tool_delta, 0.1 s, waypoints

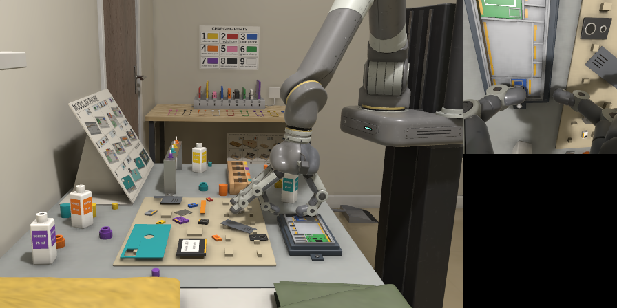R 137 377 1022, -8 100 1, -100 -8 -3, 37, tips 0 -31 158, 30 124 157, 0 29 160, -30 122 159. Camera 407, 0 23 97, 100 -2 0

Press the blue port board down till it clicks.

R500499519500500500499t500500500i500501499m500500500r500503497
